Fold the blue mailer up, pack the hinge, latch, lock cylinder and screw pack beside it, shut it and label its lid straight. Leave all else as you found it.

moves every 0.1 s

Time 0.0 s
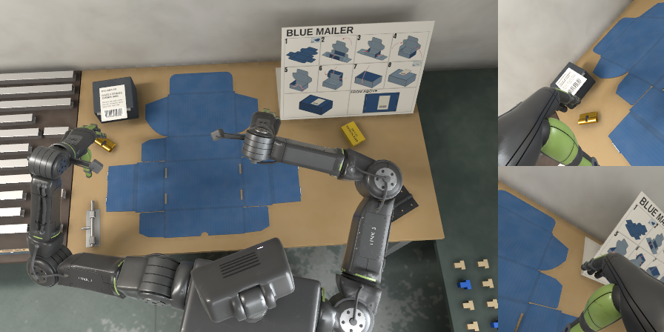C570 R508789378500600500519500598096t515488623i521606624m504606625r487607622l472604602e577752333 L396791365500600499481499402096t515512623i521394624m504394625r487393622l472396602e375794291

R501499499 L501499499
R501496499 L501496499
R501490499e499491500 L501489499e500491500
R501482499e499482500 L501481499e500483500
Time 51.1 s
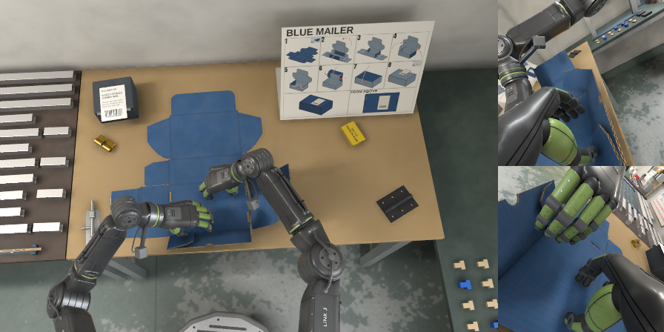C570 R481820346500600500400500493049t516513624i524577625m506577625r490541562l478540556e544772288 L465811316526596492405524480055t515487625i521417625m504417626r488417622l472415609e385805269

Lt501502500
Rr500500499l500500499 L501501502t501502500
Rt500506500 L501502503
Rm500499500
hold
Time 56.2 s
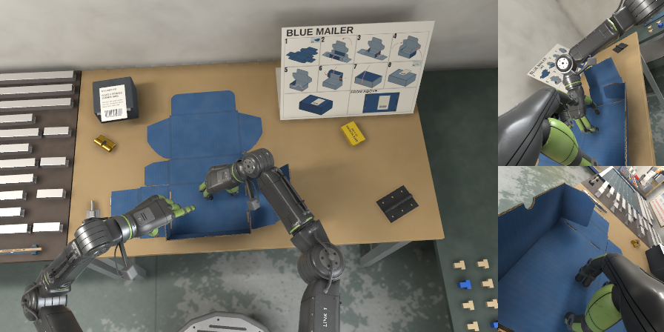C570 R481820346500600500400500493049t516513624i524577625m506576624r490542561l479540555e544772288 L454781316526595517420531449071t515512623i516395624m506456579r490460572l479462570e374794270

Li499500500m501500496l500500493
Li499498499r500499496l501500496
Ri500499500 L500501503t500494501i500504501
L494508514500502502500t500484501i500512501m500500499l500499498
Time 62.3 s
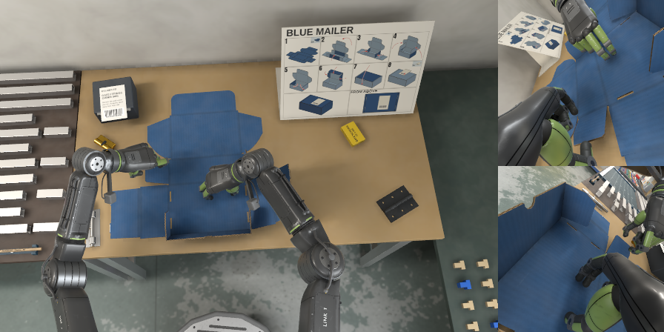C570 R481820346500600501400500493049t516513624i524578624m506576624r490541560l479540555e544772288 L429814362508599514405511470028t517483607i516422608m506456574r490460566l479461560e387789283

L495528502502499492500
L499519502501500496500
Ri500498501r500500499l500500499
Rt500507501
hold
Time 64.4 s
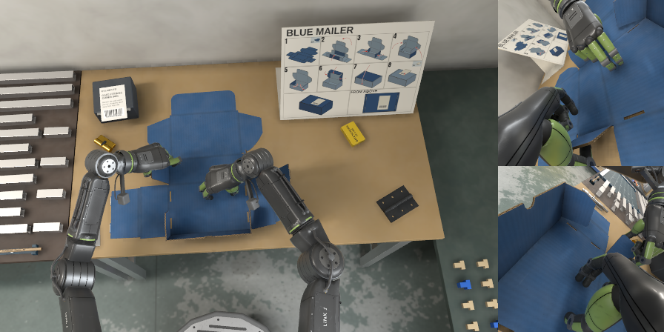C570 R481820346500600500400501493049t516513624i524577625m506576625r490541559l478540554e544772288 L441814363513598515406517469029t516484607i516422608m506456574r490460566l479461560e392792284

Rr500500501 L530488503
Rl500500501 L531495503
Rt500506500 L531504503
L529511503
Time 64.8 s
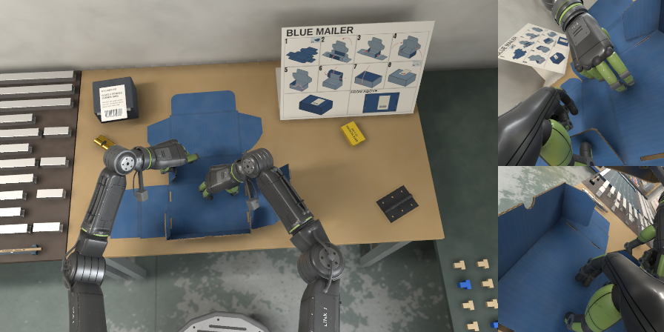C570 R481820346500600500400501493049t516513624i524577625m506576625r490541560l478540555e544772288 L454812364513598515406517469029t516484607i516422608m506456574r490460566l479461560e399791287

L526518503
L521524502
L514520502
L506509501
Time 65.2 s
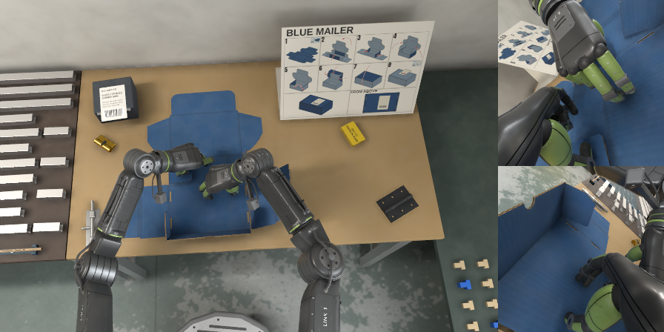C570 R481820346500600500400500493049t516513624i524577625m506576625r490541560l478540555e544772288 L464820365513598515406517469029t516483607i516422608m506456574r490460566l479461560e405794287

hold
hold
hold
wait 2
L499501501
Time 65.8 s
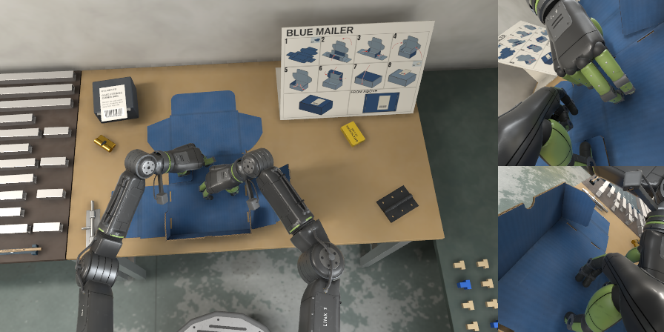C570 R481820346500600500400500493049t516513624i524577625m506576625r490541560l478540555e544772288 L464820365513598515406517469029t516483607i516422608m506456574r490460566l479461560e405794287

hold
hold
L499499501
L495487501t501501500
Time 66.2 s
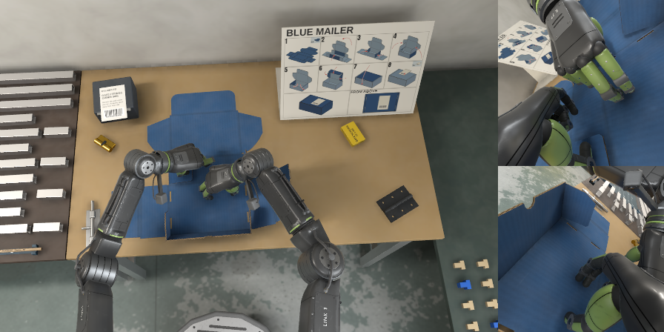C570 R481820346500600500400500493049t516513624i524577625m506576625r490541560l478540555e544772288 L463819365513598515406517469029t516483607i516422608m506456574r490460566l479461560e405794287

L491473500
L485465499
L480463498500501500500
L473463496499502500500t499500500
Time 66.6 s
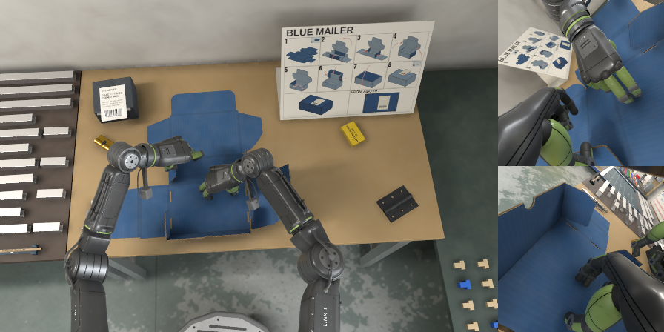C570 R481820346500600500400500493049t516513624i524577625m506576625r490541560l478540555e544772288 L457806364513598516406517470029t517484607i516422608m506456574r490460566l479461560e400789288

L467467494498503501500
L461476491498505501500
L456487487497506501500
L451499485496507502500e473492490
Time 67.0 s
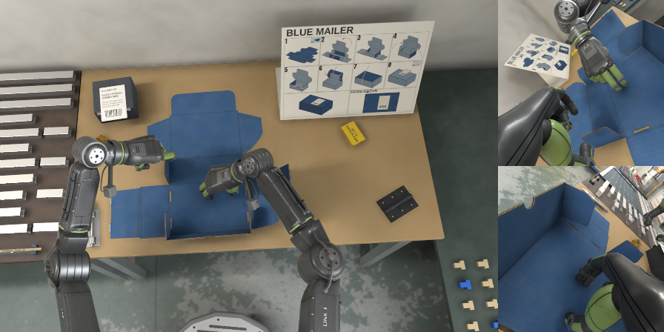C570 R481820346500600500400500493049t516513624i524577625m506576625r490541560l478540555e544772288 L437795358513599511404515477029t516484607i516422608m506456574r490460566l479461560e391783287

L449508485496508503500
L449514485496508502500
L452519485495507502500
L457524487496507502500
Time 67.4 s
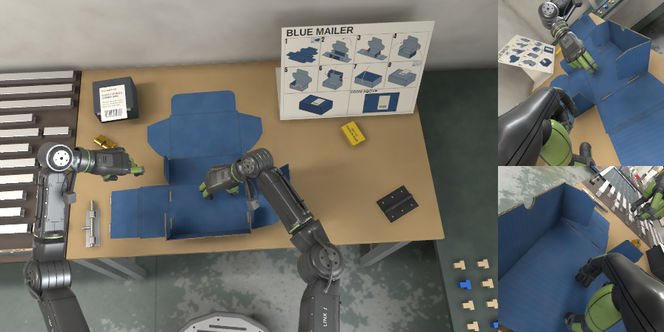C570 R481820346500600500400500493049t516513624i524577625m506576625r490541560l478540555e544772288 L414802351510599504401511487029t516484607i516422608m506456574r490460566l479461560e380782282

L464529489497506502500
L474531493498504502500
L484531496498502501500
L492529498499501501500
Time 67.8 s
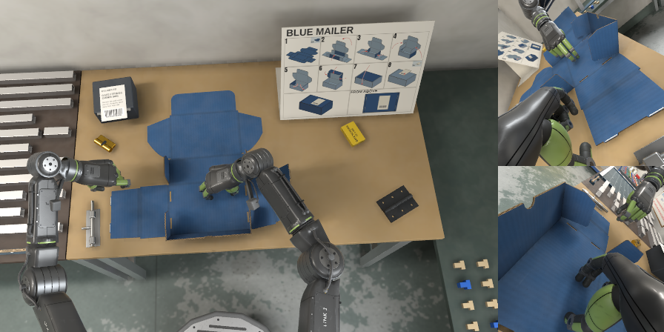C570 R481820346500600500400500493049t516513624i524577625m506576625r490541560l478540555e544772288 L404814348509600501401509492029t516484607i516422608m506456574r490460566l479461560e377784278

L497525500
L500519501
L502514501
L503510501
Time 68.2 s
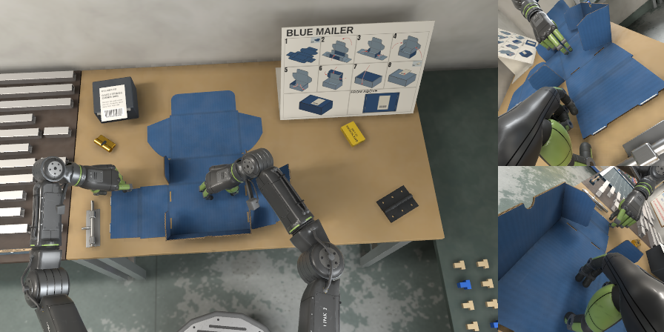C570 R481820346500600500400500493049t516513624i524577625m506576625r490541560l478540555e544772288 L403823347509600501401509493029t516484607i516422608m506456574r490460566l479461560e378787277

L503509501
L502506501
hold
hold
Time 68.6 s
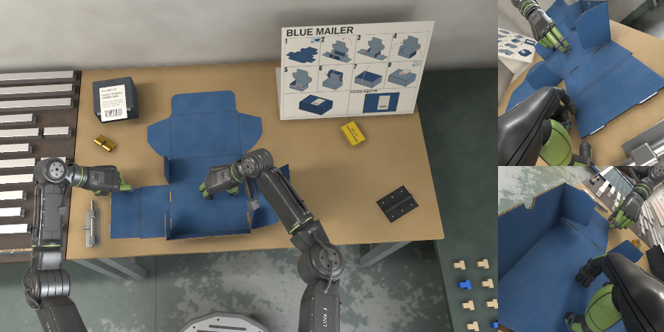C570 R481820346500600501400500493049t516513624i524577625m506576625r490541560l478540555e544772288 L404824347508600501401508493029t516484607i516422608m506456574r490460566l479461560e378788276

L505503499
L508502498
L508502499t501500500
L508502500
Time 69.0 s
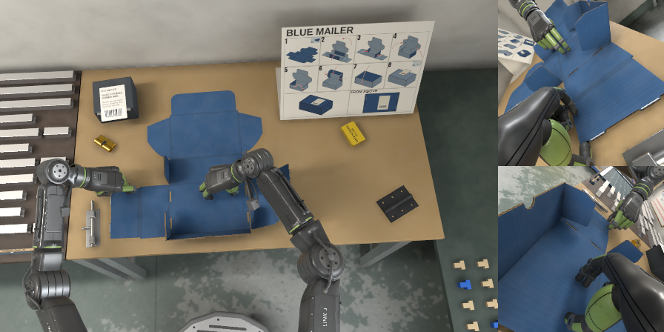C570 R481820346500600501400500493049t516513624i524577625m506576625r490541560l478540555e544772288 L406824347508600501401508493029t515484607i516422608m506456574r490460566l479461560e378789276

L508502501
L507501501t501500500
L507499501
L506496501499500500500
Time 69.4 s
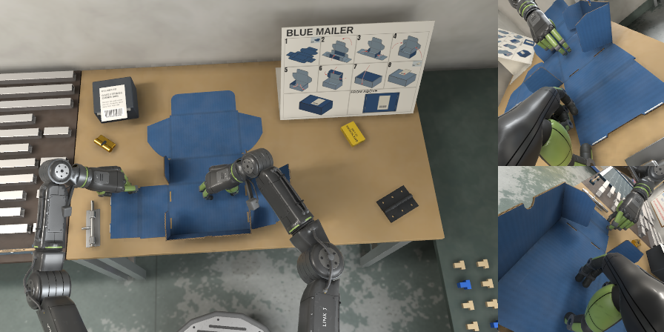C570 R481820346500600500400500493049t516513624i524577624m506575624r490541560l478540555e544772288 L407824347508600501401508492031t516485608i516422608m506456574r490460566l479461560e378789276

L506493501499501501500
L506490501500501502500t501497499
L507488501500500503500
L508487501500500503500t501496498
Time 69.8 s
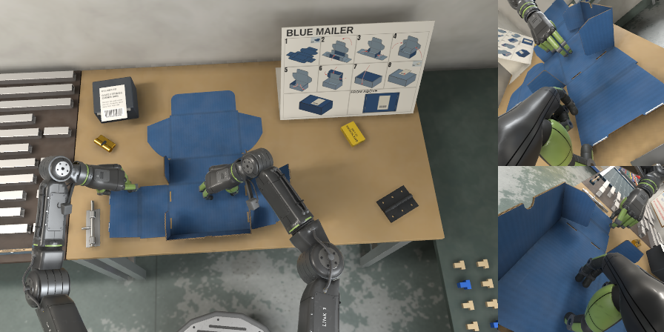C570 R481820346500600500400501493049t516513624i524577624m506575624r490541560l478540555e544772288 L407820347505600501400505493031t516486608i516422608m506456574r490460566l479461560e378788277

L510486501499500503500t501495498
L512484501499500504500
L515484501499500504500t501495497
L518485501500501504500
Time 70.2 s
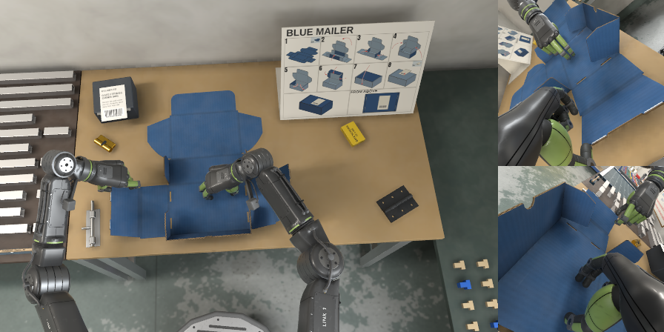C570 R481820346500600500400501493049t516513624i524577624m506575624r490541560l478540555e544772288 L410813347498600500400498492030t516485607i516422608m506456574r490460566l479461560e379785279

L520487502499501504500
L521490502499500504500t500496498
L516496501499500503500t500496498
hold
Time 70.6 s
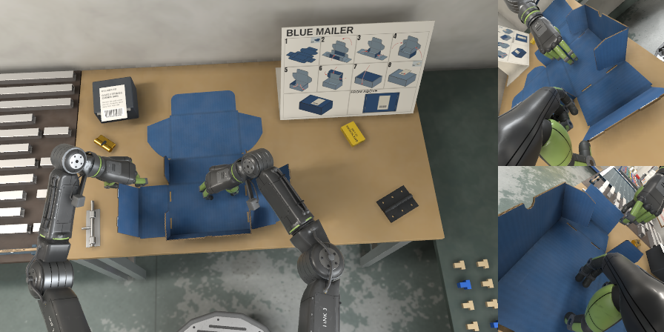C570 R481820346500600501400500493048t516513624i524577625m506576625r490541560l478540555e544772288 L415807347492600500401492492027t516481606i516422608m506456574r490460566l479461560e381783282

Lt501498499
Lt501500500
L502505501
L493503500500500495500t501501500
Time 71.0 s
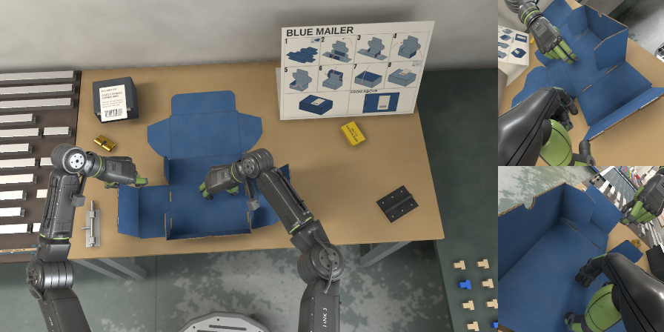C570 R481820346500600501400500493048t516513624i524577625m506576625r490541560l478540555e544772288 L415808347493600500401493493027t516481606i516422608m506456574r490460566l479461560e381783282

L483502499500500491500
L477505499501500488500t500502500
Rm500501501 L479512498501499487500t499502501
L487523498501498489500
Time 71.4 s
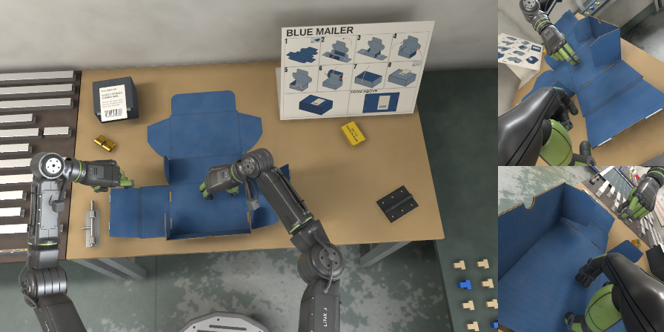C570 R481820346500600500400500493048t516513624i524577625m506576625r490541560l478540555e544772288 L407812346511599501401511491028t516483607i516422608m506456574r490460566l479461560e377785278

L494529498501497491500
Rt500505501i500499501r500500501l501500501 L498520499500498495500
hold
hold
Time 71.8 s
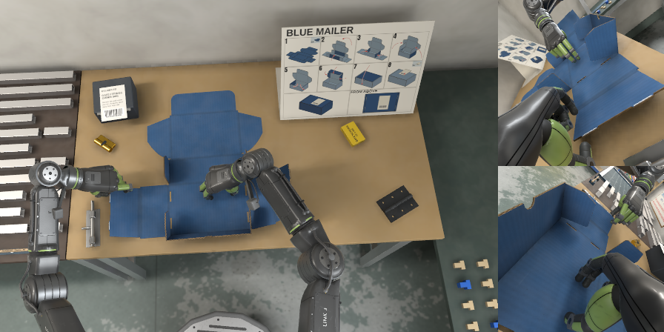C570 R481820346500600501400500493048t516513624i524577625m506576625r490541561l479540556e544772288 L406819346517598502402518489029t516483607i516422608m506456574r490460566l479461560e376790274

Rt499504500
Rr500500501l500500501
Rt499503500i500501500m500502500
Rr500500502 L502500501
Rl500500501
hold
Rt500505500i500499500m500501500
Rt500506500r500500499l500500499
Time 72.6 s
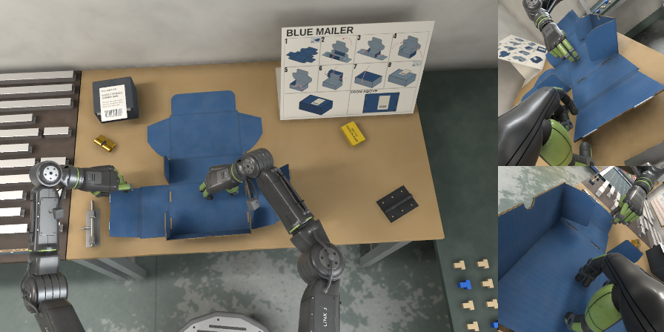C570 R481820346500600500400500493049t516513624i524577625m506576625r490541563l478540557e544772288 L406819346517599502402517489029t516483607i516422608m506456574r490460566l479461560e376790274

Rm500500501r500500498
Rl501500498 L504501502
Rr500500498 L510504503e501501501
L514504503
L515500502
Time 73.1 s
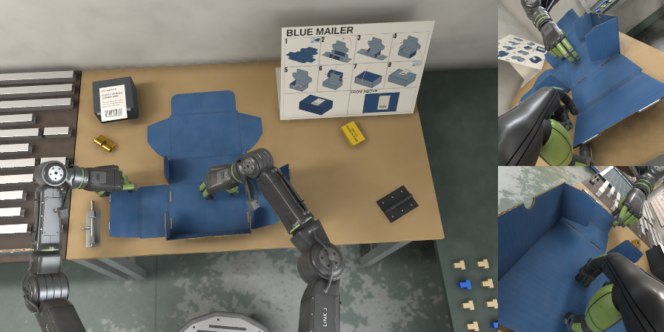C570 R481820346500600501400500493049t516513624i524577625m506576625r490541561l479540555e544772288 L409820346517599502402517489029t516483607i516422608m506456574r490460566l479461560e377790274

L514494502
L510489502
L508484501
Rt499506500 L509482501
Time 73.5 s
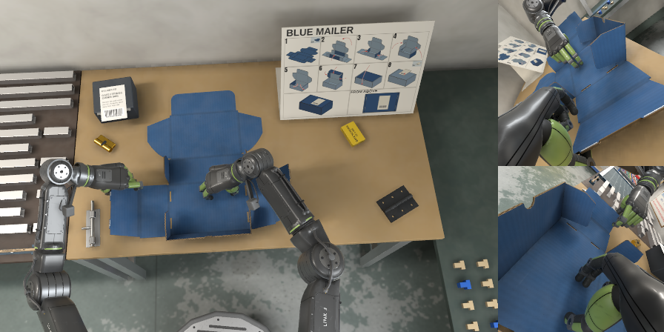C570 R481820346500600501400500493049t516513624i524577625m506576625r490541561l479540555e544772288 L414815346517599502402517489029t516483607i516422608m506456574r490460566l479461560e378790276

Rm500501500 L511481502
L515478502t501500500
L519476502
L521476502
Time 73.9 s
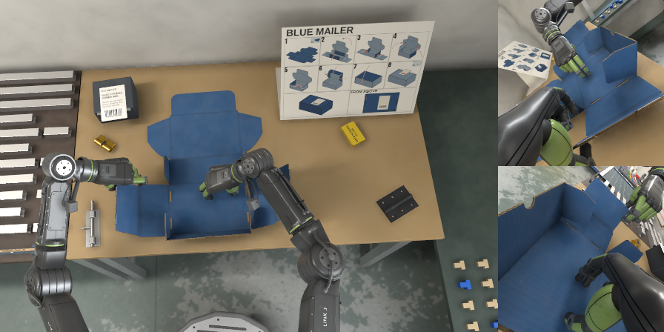C570 R481820346500600500400500493049t516513624i524577625m506576624r490541561l479540555e544772288 L420806347517599502402517489029t516484607i516422608m506456574r490460566l479461560e379787278

Rm500500501 L522478503
Rt500507500 L524480503t500500499
L526482503
L528484503t500500499
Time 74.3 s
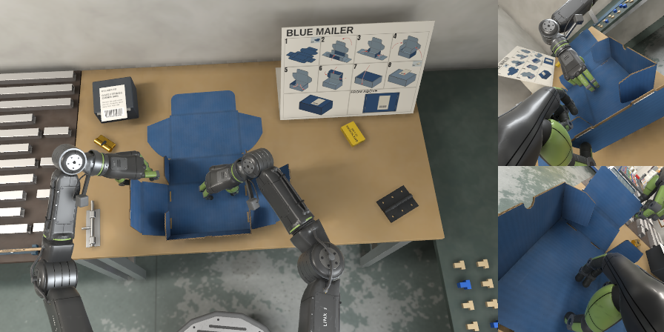C570 R481820346500600501400500493049t516513624i524577625m506576625r490541561l479540555e544772288 L430797348517599502402517489029t516484607i516422608m506456574r490460566l479461560e384785283

Rt499506500 L529487503
L531491503
L532496503
L532500503
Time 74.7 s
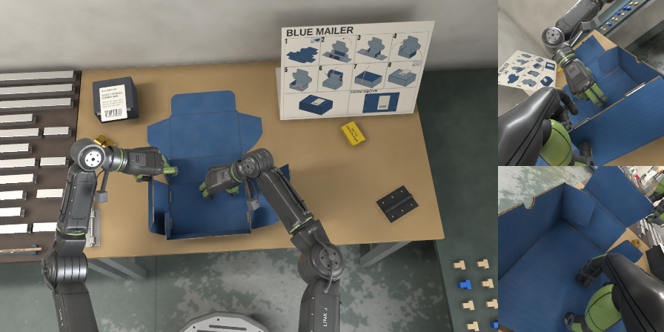C570 R481820346500600501400500493049t516513624i524577625m506576625r490541561l479540555e544772288 L443792349517599502402517489029t516483607i516422608m506456574r490460566l479461560e390783287

L531505503
L531509504
L524510503
L511506502
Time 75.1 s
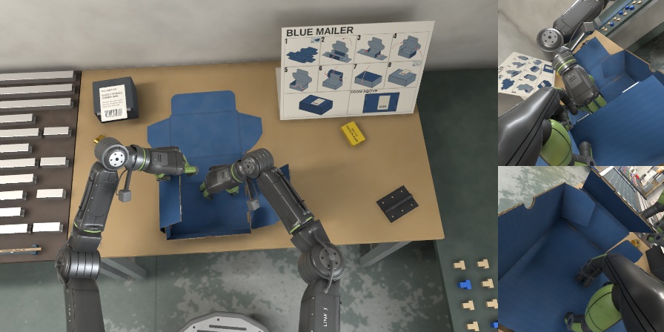C570 R481820346500600501400500493049t516513624i524577625m506576625r490541561l479540555e544772288 L455794349516599502402517489028t516483606i516422608m506456574r490460566l479461560e397785289

L502502501500500499500
L500501501
hold
Lt500501500
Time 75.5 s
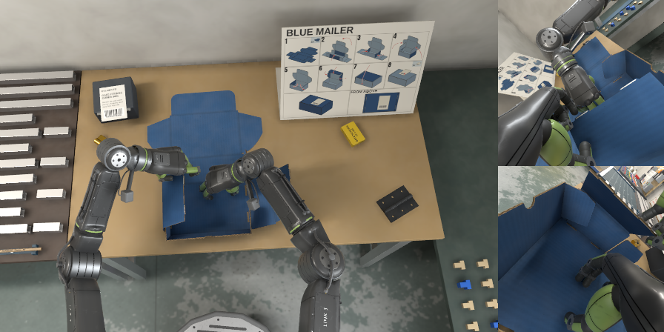C570 R481820346500600501400500493049t516513624i524577625m506576625r490541561l479540555e544772288 L456795349517598502402517489028t516483606i516422608m506456574r490460566l479461560e397785289

L500500501
L496490501
L491478501t500501500
L487471500
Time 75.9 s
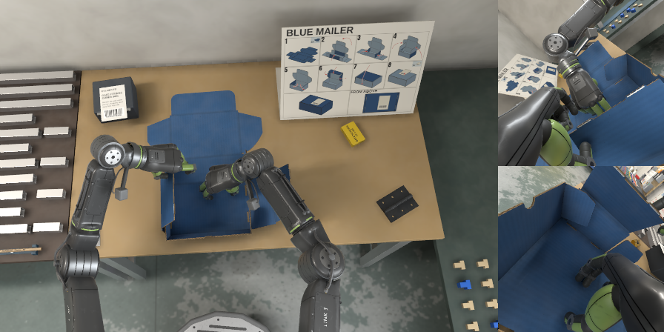C570 R481820346500600501400500493049t516513624i524577625m506576625r490541561l479540555e544772288 L453788349517598502402517489029t516484607i516422608m506456574r490460566l479461560e396783290

L485468499
L482464500
L481464500
L487477500
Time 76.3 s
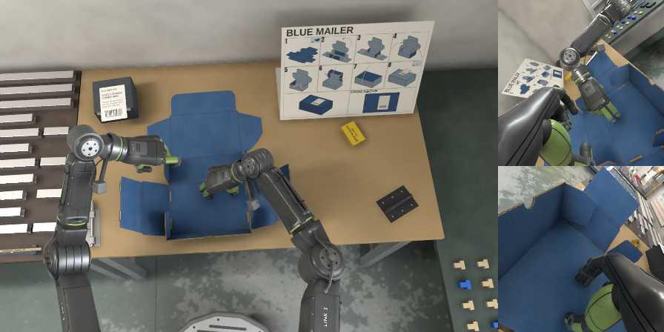C570 R481820346500600501400500493049t516513624i524577625m506576625r490541561l479540555e544772288 L445773349518598503402518489029t516484607i516422608m506456574r490460566l479461560e394774292

hold
L500500501
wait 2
Lt501501503i500498504m500500503
Lt502507511i501489513m499498519
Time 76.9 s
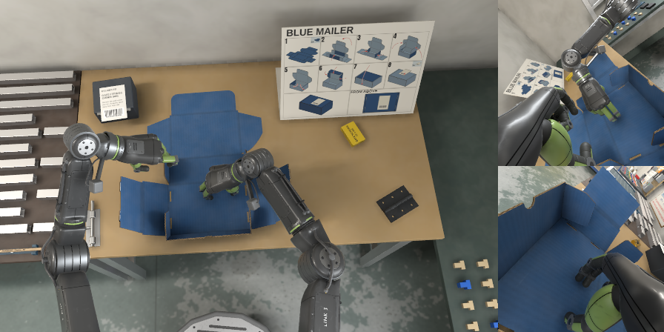C570 R481820346500600501400500493049t516513624i524577625m506576625r490541561l479540555e544772288 L445773349517598502402517489030t516484607i516422609m506456575r490460566l479461560e393773292

Lt500517516i502479516m498477541
Lt496524512i507480511m499453544
Lt498520505i506487503m501442528
Lt500509500i505494500m502465509
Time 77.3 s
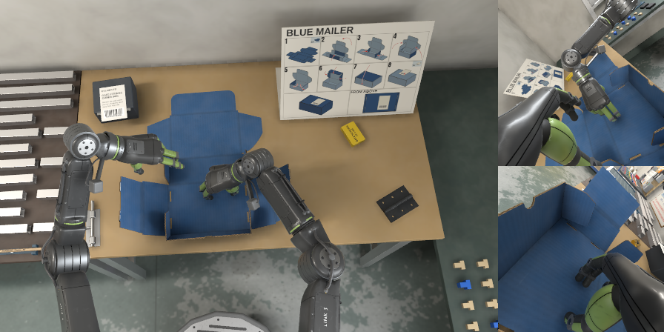C570 R481820346500600501400500493049t516513624i524577625m506576625r490541561l479540555e544772288 L445773349517598502402517489089t514509624i522397625m505412625r490460566l479461560e393773292

Lt501503499m501481500
hold
hold
R503510498 L500509506502500502500t500495501i500504501m500503500
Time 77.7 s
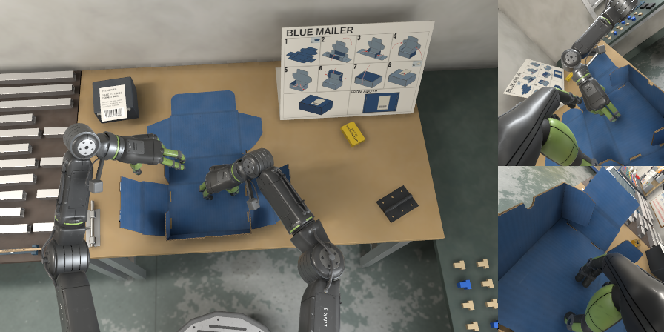C570 R481820346500600501400500493049t516513624i524577625m506576625r490541561l479540555e544772288 L445773349517598502402517489096t515512623i523395625m506394625r490460566l479461560e393773292

R503502498t499501502i500503502m500505501r500500501l500500501 L499517512504500504500t500483501i500512501m500512500
R502494497500500501500t499489502i500514502m501515501r500500502l500500502 L499520513504501505500m500512500
R500489494502500501500t499479500i500519501m500523500r499501503 L500519510504501505500t499488500i500507499m500512500
R498487491505500501500t500480499i500519499m500520500r499500503l500500502 L500518508505500505500t499487500i500507499m500512500
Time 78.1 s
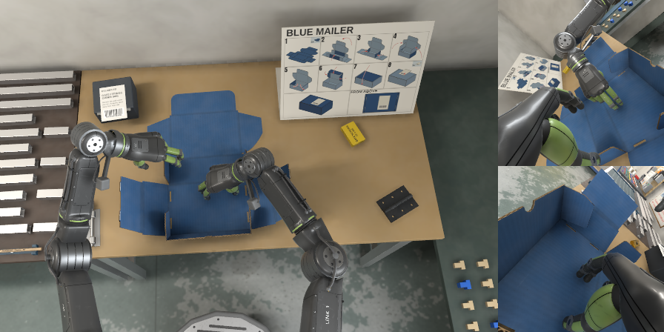C570 R481818345500600501400500493073t515503626i524591627m506591626r490541563l479540557e547772288 L444782355511599507401512491072t515495624i523408626m506407625r490460566l479461560e394774292

R495489488507499500500m500511499r500500502l500500502 L500518509505500505500t500486500i500510499m500512500
R494494486509499500500i500505499e518500495 L499519510505500504500t500487500i500511500m500512500
R494498486509500501500r500499501l500500501 L499519511505500504500t500492500i500512500m500512500
R497499491506500501500 L499519511505501505500t500498500i500511500m500505500
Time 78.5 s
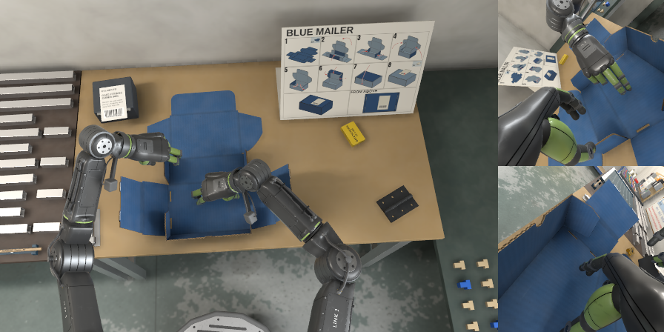C570 R479815341499599514400500493095t515492624i524602626m506602625r490541565l478540559e554772285 L443790360504599515401505492042t515480624i523421625m506423625r490460566l479461560e395777291

R499499496r500499501l500499501 L500518510505501504500t500498500i500505500m500505500
L500517508504500503500t500499500m500502500
L500515506502500503500t501490498i500504499m500507498r500500499l500500499
L500512504502500502500t500497499i500503499m500502499r500500501l501500500
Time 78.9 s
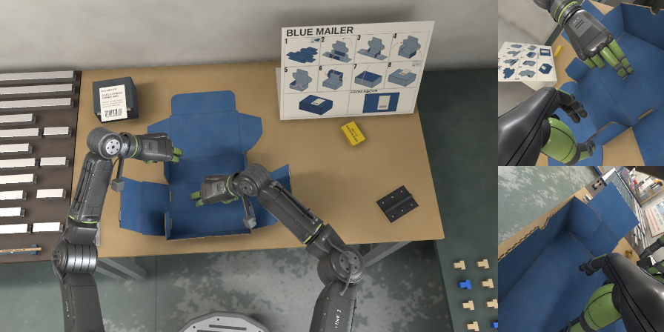C570 R478815340499599515400500492096t515492624i524602626m506602625r490540566l478539560e555773285 L442798364499598520400501493033t515476624i523428625m506429625r490460565l479461559e396778291

L500509502t501491498i500506499m500505499r500500498l500500498
L500509501t500505501i500499501m500498501r500500501l500500501
L500508501
L500508501r500500501
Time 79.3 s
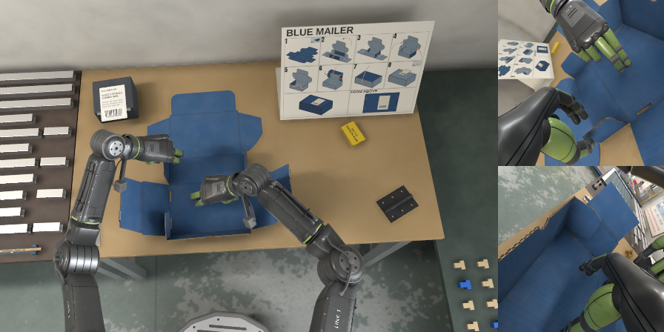C570 R478815340499599515400500492096t515492624i524602626m506602625r490540566l478539560e555773285 L442803365499598521400500493031t515476624i523430625m506429625r490460566l479461560e396780291

L501507501
L501504500
L501501499
hold
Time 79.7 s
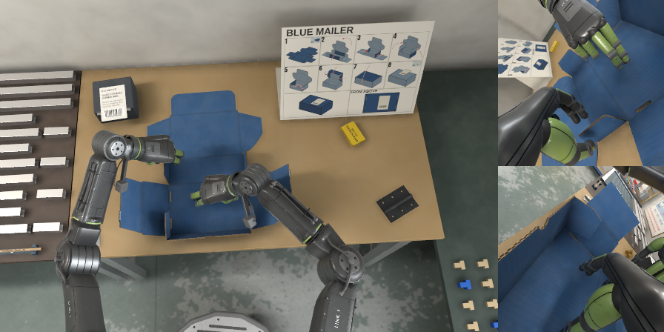C570 R478815340499599515400500492096t515492624i524602626m506602625r490540566l478539560e555773285 L442805366499598521400500493034t515478624i523429626m506429625r490460566l478461560e397781291

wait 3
L500498498
L500497497e497497500
hold
L500498498
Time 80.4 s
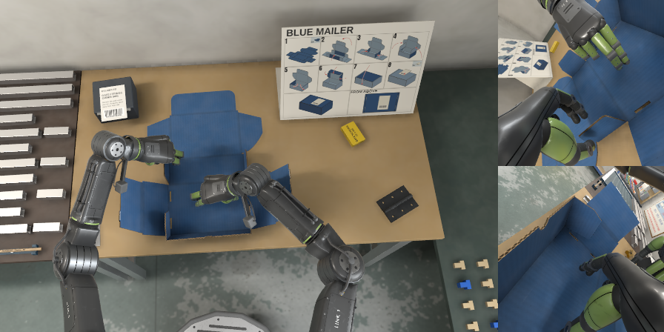C570 R478815340499599515400500492096t515492624i524602626m506602625r490540566l478539560e555773285 L442805365498598521400500493034t515478624i523429626m506429625r490460566l478461560e396781290

L501499498
hold
R501501499 L501500499t500495500i500506500m500505500
R502509498 L500505501
R503517498 L500511503t500495500i500506500m500505500
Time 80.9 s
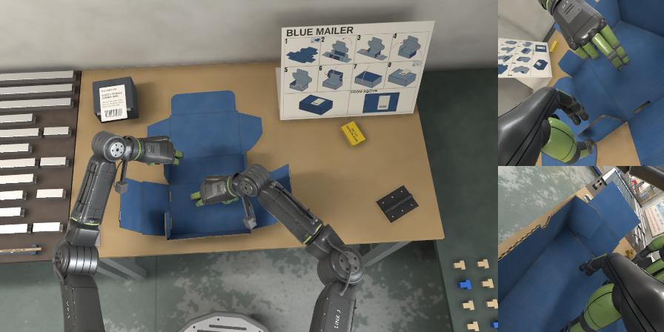C570 R479817340499599515400500492096t515492624i524602626m506602625r490540566l478539560e555774285 L442806366499598521400500493026t515474624i523433626m506432625r490460566l478461560e396781290

R502517499 L500513504t500496500i500506500m500505500
R501513499 L500511503t500496500i500506500m500505500
R501514499 L500506501t500496500i500506500m500505500
R502517499 L500502501t500496500i500506500m500505500
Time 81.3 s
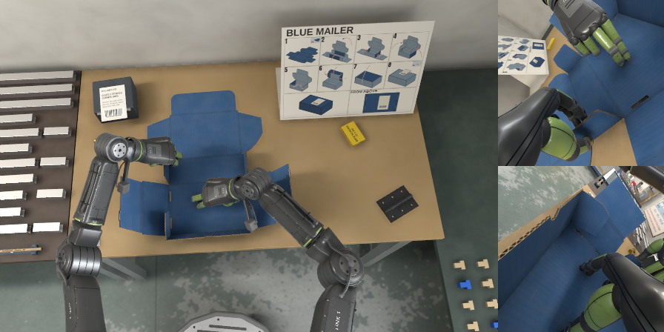C570 R479820340497599516400498492096t514491624i524602626m506602625r490540566l478539560e555776284 L442811367499598521400500493015t516469624i523441626m506438625r490460566l478461560e397782290

R502518500m500501501 Lt499496500i500506500m500505500
Lt499496500i500507499m500505500
Rm500502501 Lt500496500m500505500
Rt501502501 Lt500495500i500503500m500505500
